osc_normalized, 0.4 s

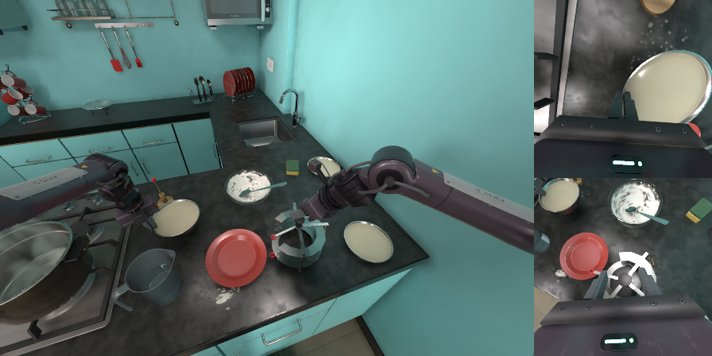R 517 -138 1089, 43 38 -82, 67 -75 0, 56. L 594 369 947, 6 -9 -99, 47 -87 11, 3. Base. Head -5 41. Camera 141 -5 1554, 74 -6 -66, -8 -100 0

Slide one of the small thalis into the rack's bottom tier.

[-0.001, -0.002, 0.007, 0.000, 0.000, 0.000, -0.02, 0.067, -0.492, 0.019, -0.015, -0.006, -0.429, 1.00, 0.000, 0.000, 0.000, 0.000, 0.000]
